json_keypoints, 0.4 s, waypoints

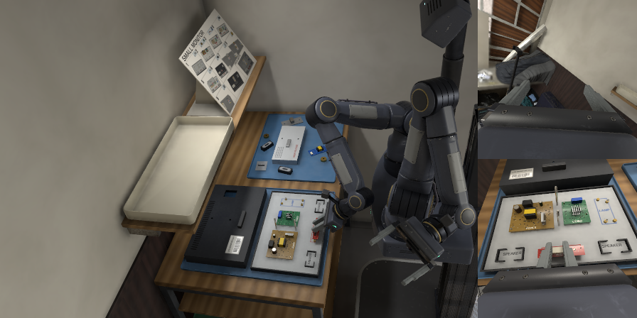R 365 121 63, 71 -1 -71, -1 -100 0, 21. L 115 469 372, 73 68 -8, 66 -66 35, 110. Base. Camera 140 1203 1370, 30 -70 -65, -95 -25 -17
{"right": {"points": [280.1, 121.8, 147.3, 365.3, 141.2, 62.7, 364.9, 100.6, 62.7]}, "left": {"points": [28.1, 386.7, 380.6, 158.3, 425.5, 394.2, 72.3, 511.9, 349.0]}, "base": [0.0, 0.0, 0.000]}

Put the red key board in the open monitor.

{"right": {"points": [284.7, 120.2, 145.1, 369.8, 129.6, 60.4, 369.6, 109.0, 60.4]}, "left": {"points": [28.0, 386.9, 380.4, 158.2, 425.7, 394.2, 72.3, 512.1, 348.9]}, "base": [-0.1, -0.2, 0.000]}
